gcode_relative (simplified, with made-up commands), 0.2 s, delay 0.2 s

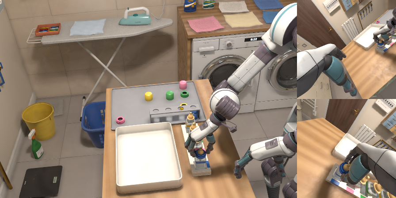R 618 -8 123, 0 1 -100, 96 -28 0, 45, tips 22 25 153, 30 92 155, 5 88 154. L 599 353 352, 1 0 -100, -87 50 0, 119, tips 21 14 152, 30 -130 154, 6 -130 154. Base. Camera 1194 942 1268, -27 -75 -60, -92 38 -6

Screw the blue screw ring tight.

T1 G91 G1 X0.0 Y0.0 Z0.0 A0.0 B0.0 C0.0 S52.5
T1 M100 (thumb) 0.3 -4.8 0.2
T1 M100 (index) 0.0 3.5 0.0
T1 M100 (middle) 0.0 2.8 0.0
